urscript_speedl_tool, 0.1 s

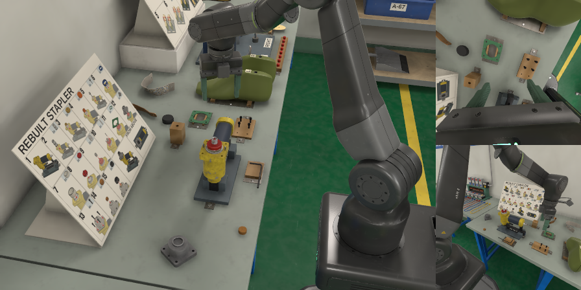R 12 738 1158, 0 100 -1, 98 0 17, 80. Base. Camera 1673, 0 62 78, 100 -1 0

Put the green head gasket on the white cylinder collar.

speedl(in_tool([0.159, -0.101, 0.147, 0.07, 0.00, 0.90]), a=5)
rq_move(69)
set_base([0.000, 0.000, 0.00])
